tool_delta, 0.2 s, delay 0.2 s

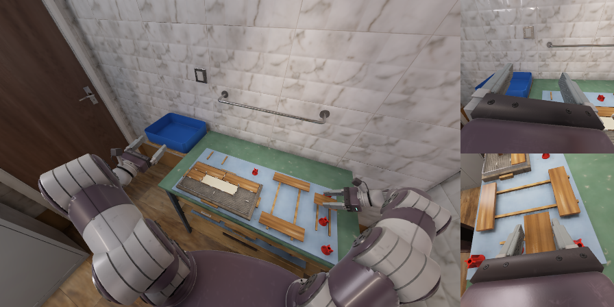R 453 658 366, -70 62 34, 44 0 90, 57. L -327 423 491, 34 -7 94, 92 21 -32, 94. Base. Camera 757, 0 70 72, 100 0 0

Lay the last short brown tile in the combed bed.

R569472559501500499490 L500499500500500500500 B500500500
